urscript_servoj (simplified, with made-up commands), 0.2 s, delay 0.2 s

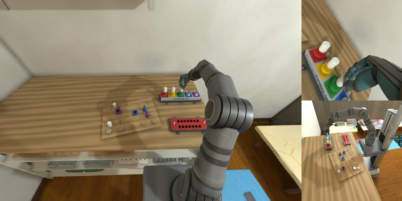R joints 21 26 8 79 22 45 -44, 595 -69 120, 1 0 -100, 95 31 1, 9, tips 13 27 105, 20 48 105, 6 49 105. Torso joints 449. Base. Camera 19 156 583, 70 -2 -72, -3 -100 0
servoj([0.3648, 0.4521, 0.1474, 1.3718, 0.3808, 0.7937, -0.7645])
rq_move(227)
set_thumb([0.013, 0.027, 0.105])
set_index([0.020, 0.048, 0.105])
set_middle([0.006, 0.049, 0.105])
set_torso([0.449])
set_base([0.000, 0.000, 0.0000])

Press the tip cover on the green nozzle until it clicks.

servoj([0.3473, 0.4070, 0.1450, 1.3751, 0.3652, 0.8334, -0.7302])
rq_move(147)
set_thumb([0.013, 0.017, 0.105])
set_index([0.020, 0.063, 0.106])
set_middle([0.006, 0.065, 0.105])
set_base([0.000, 0.000, 0.0001])
